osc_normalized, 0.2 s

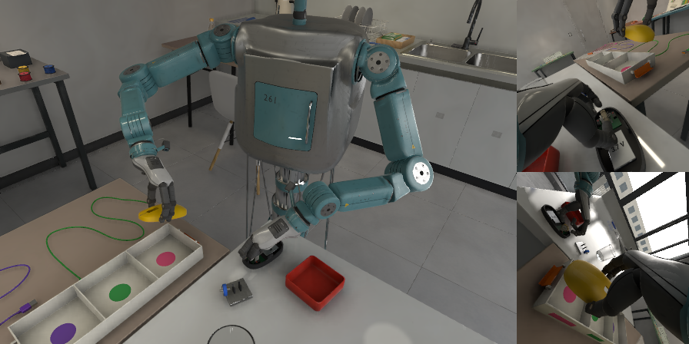R 553 -139 127, 37 9 -93, 33 92 22, 59, tips 15 10 124, 21 84 125, 4 84 125. L 482 87 25, -1 -40 -92, -91 37 -16, 21, tips 16 -22 106, 17 -72 108, 6 -44 74. Base. Camera 1019 364 682, -74 -37 -56, -45 89 1

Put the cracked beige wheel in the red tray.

[0.000, 0.000, 0.000, 0.000, 0.000, 0.000, 0.08, 0.000, 0.000, 0.000, 0.000, 0.000, 0.000, 0.000, 0.000, 0.000, -0.001, -0.005, -0.027, 0.000, 0.000, 0.000, 0.56, 0.000, 0.000, 0.000, 0.000, 0.000, 0.000, 0.000, 0.000, 0.000, 0.000, 0.000, 0.000]
